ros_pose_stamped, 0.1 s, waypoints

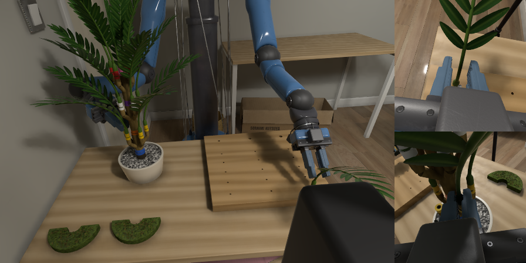R 609 -348 889, 66 67 -33, 71 -70 0, 10. L 820 193 795, 81 -5 -58, -7 -100 -1, 26. Base. Camera 1266 -165 1264, -84 6 -55, 11 99 -6
right_pose: {position: {x: 0.6086, y: -0.3476, z: 0.8886}, orientation: {x: -0.753, y: -0.315, z: -0.532, w: 0.223}}
right_gripper: {position: 0.0105}
left_pose: {position: {x: 0.8196, y: 0.1928, z: 0.7948}, orientation: {x: 0.888, y: -0.032, z: 0.458, w: 0.011}}
left_gripper: {position: 0.0259}
base: {forward: 0.0000, left: 0.0000, turn_left: 0.000}

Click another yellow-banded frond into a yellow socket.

right_pose: {position: {x: 0.6086, y: -0.3475, z: 0.8887}, orientation: {x: -0.754, y: -0.315, z: -0.531, w: 0.223}}
right_gripper: {position: 0.0225}
left_pose: {position: {x: 0.8187, y: 0.1923, z: 0.7941}, orientation: {x: 0.888, y: -0.034, z: 0.458, w: 0.012}}
left_gripper: {position: 0.0000}
base: {forward: -0.0001, left: 0.0003, turn_left: 0.000}
